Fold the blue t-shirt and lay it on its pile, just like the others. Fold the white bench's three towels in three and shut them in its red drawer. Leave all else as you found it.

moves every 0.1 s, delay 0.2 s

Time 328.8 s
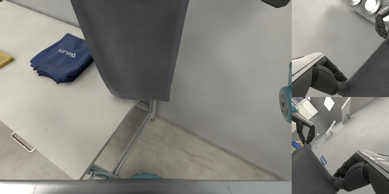C556 R521525346452571552452429552000t513538625i521552626m504549626e594569295 L458525348536570561464571439000t514463625i520450625m505451626e375544276 E500556

R500486501e506480492 L500485501e504489499
R500492501e506486493 L500492501e504495500
Re504493496 Le503501501
hold
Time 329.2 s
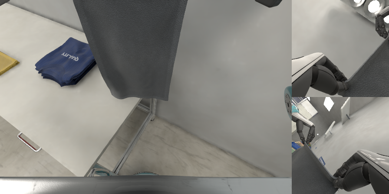C556 R521527349452571552452429552000t513538625i521552626m504549626e595569295 L458526351536570561464571439000t514463625i520450625m505451626e377548278 E500556

hold
hold
hold
hold
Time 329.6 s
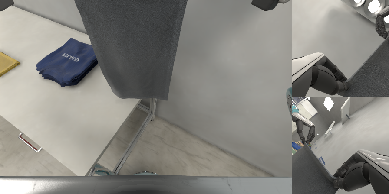C556 R521527349452571552452429552000t513538625i521552626m504549626e597568294 L458527351536570561464571439000t514463625i520450625m505451626e377549278 E500556

hold
hold
hold
hold
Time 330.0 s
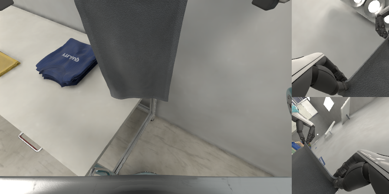C556 R521527349452571552452429552000t513538625i521552626m504549626e597568294 L458527351536570561464571439000t514463625i520450625m505451626e377549278 E500556

hold
hold
hold
hold
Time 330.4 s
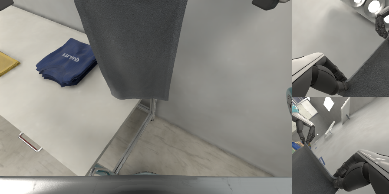C556 R521527349452571552452429552000t513538625i521552626m504549626e597568294 L458527351536570561464571439000t514463625i520450625m505451626e377549278 E500556

hold
hold
hold
hold
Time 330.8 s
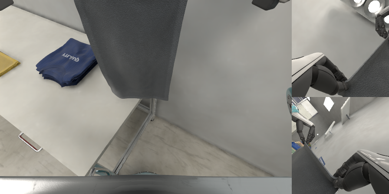C556 R521527349452571552452429552000t513538625i521552626m504549626e596568294 L458527351536570561464571439000t514463625i520450625m505451626e377549278 E500556

hold
hold
hold
hold
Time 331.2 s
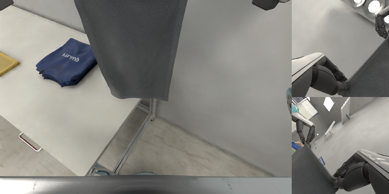C556 R521527349452571552452429552000t513538625i521552626m504549626e596568294 L458527351536570561464571439000t514463625i520450625m505451626e377549278 E500556

hold
hold
hold
hold
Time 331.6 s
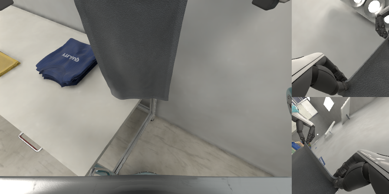C556 R521527349452571552452429552000t513538625i521552626m504549626e596568294 L458527351536570561464571439000t514463625i520450625m505451626e377549278 E500556

hold
B498501499
B492505497
B483510492
